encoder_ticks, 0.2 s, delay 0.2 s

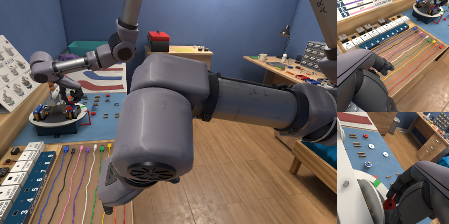R joints 4 19 74 0 -107 151, 306 -499 142, 6 -4 -100, -92 -40 -4, 20, tips 15 28 125, 22 64 125, 5 63 125, -11 40 61, -27 38 55. L joints -35 26 138 51 -86 0, 180 210 268, -53 -26 -81, -77 55 32, 96, tips 15 12 123, 26 -105 124, 5 -106 125, -16 -106 122, -40 -102 103. Torso joints 772. Base. Camera 269 486 568, -38 -80 -46, -91 40 5
2088,2269,2888,2051,827,3771,20,15,28,125,22,64,125,5,63,125,-11,40,61,-27,38,55,1655,2340,3615,2631,1071,2048,96,15,12,123,26,-105,124,5,-106,125,-16,-106,122,-40,-102,103,772,0,0,2048

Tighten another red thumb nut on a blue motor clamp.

1948,2230,3007,1807,1046,3416,28,14,24,124,22,68,125,5,67,125,-11,40,61,-27,38,56,1656,2339,3615,2631,1070,2048,96,15,12,123,26,-105,124,5,-106,125,-16,-106,122,-40,-102,103,772,0,0,2048
